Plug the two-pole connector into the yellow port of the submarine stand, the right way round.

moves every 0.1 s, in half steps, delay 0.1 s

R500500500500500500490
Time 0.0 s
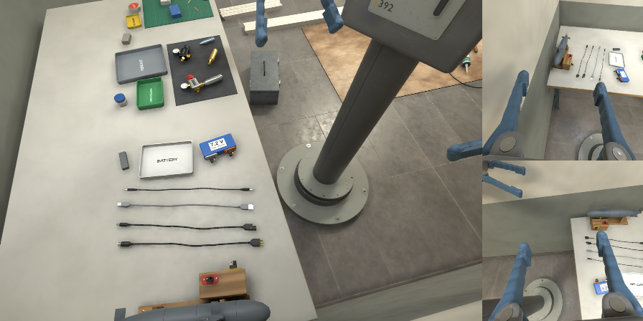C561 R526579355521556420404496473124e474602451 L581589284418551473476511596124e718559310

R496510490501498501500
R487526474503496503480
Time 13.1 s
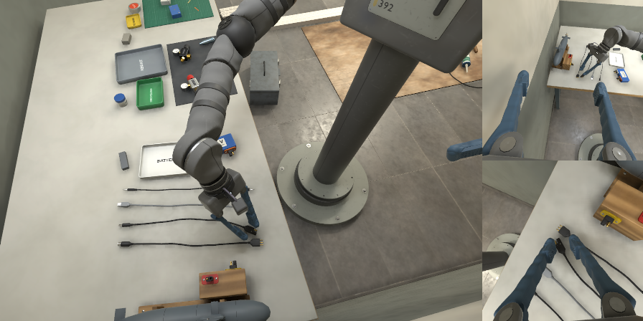C561 R503672295539586469439499421026e498609396 L581589284418551473476511596124e717559310

R510520508507462505500
R508526506504472504500
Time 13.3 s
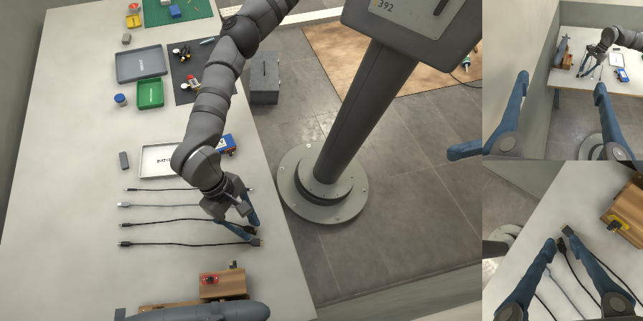C561 R503674296541588475448500415026e501606391 L581589284418551473476511596124e717559310

R508532506
R504530504
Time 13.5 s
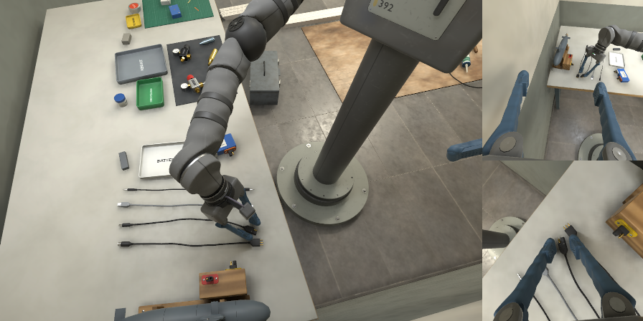C561 R504675296542588478453500412026e504605388 L581589284418551473476511596124e717559310

R503524503
R500514500
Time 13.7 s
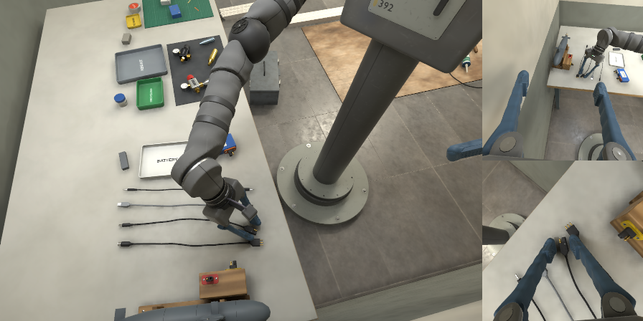C561 R504678296542588478454500411026e505606388 L581589284418551473476511596124e717559310

hold
hold
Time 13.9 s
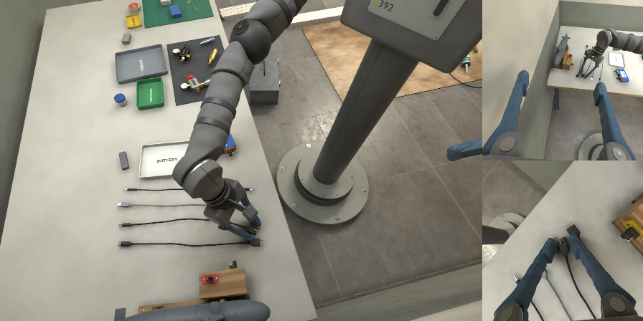C561 R504678296542588478454500411025e505606388 L581589284418551473476511596124e718559310

hold
R500510500500500500490
R500510500500500500490
R500510500500500500490
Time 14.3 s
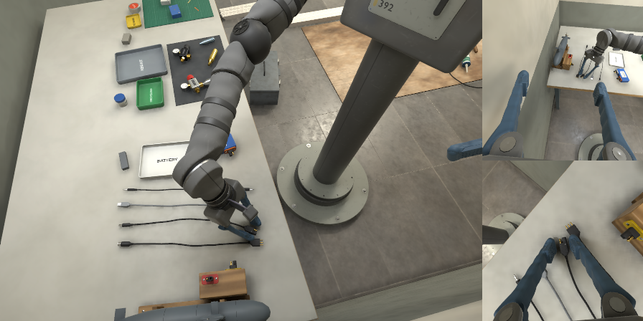C561 R504678296542588478454500411025e505606388 L581589284418551473476511596124e718559310

R500508500500500500478
hold
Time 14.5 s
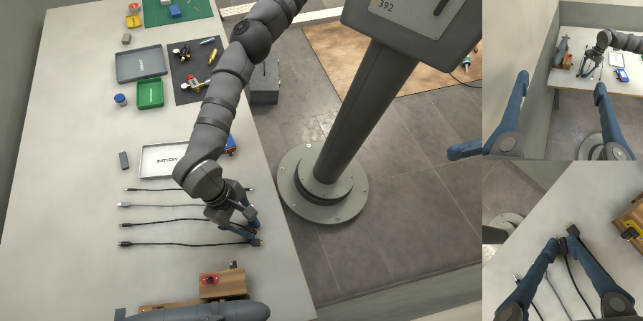C561 R504678296542588478454500411017e505606388 L581589284418551473476511596124e718559310

hold
hold
